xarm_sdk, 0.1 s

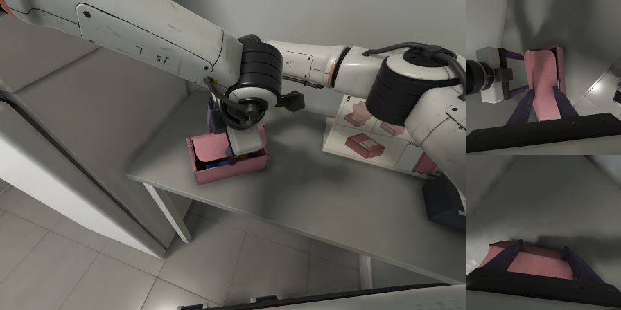R 614 -37 56, 11 17 -98, 22 -97 -14, 108. L 477 -26 150, 48 11 -87, -85 -20 -49, 51. Base. Head -6 50. Camera 146 -8 491, 63 -6 -77, -10 -100 0
right.set_servo_cartesian([614.2, -36.7, 56.3, -171.8, -8.0, 11.4])
right.set_gripper_position(720)
left.set_servo_cartesian([476.7, -25.6, 149.9, -150.5, -0.1, -77.1])
left.set_gripper_position(339)
base.move(0.0, 0.0, 0.0)
head.move(-5.6, 50.5)

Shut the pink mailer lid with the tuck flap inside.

right.set_servo_cartesian([613.8, -36.7, 56.2, -171.8, -8.0, 11.5])
right.set_gripper_position(738)
left.set_servo_cartesian([485.6, -23.5, 140.3, -150.0, -0.2, -77.0])
left.set_gripper_position(314)
base.move(-0.1, 0.0, 0.0)
head.move(-5.5, 50.4)
